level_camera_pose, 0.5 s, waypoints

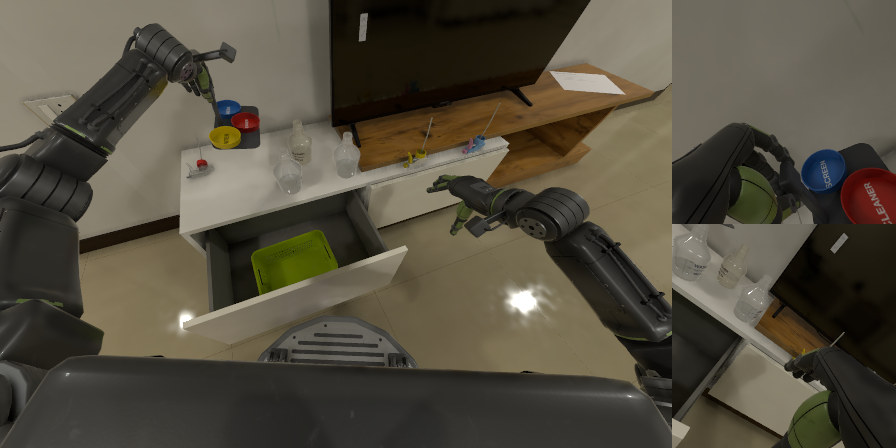R 263 438 346, -8 97 24, -31 -25 92, 96, tips 15 -12 123, 21 106 124, 4 106 126, -13 107 122, -28 104 102. L -339 298 631, -13 92 36, 31 38 -87, 12, tips 13 -28 124, 24 -70 126, 4 -41 122, -13 -50 122, -27 -53 110. Base. Camera 973, 0 82 57, 100 0 0
R566610336492597524469475592096t500500500i500500500m500500500r500500500l500500500 L415575408487592536531538413012t500500500i500500500m500500500r500500500l500500500 B500500500

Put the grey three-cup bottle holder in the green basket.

R566609336492597523469475592096i500499500r500499500 L421570388487593536531538413000t509473490i497526490m501500499l500499500
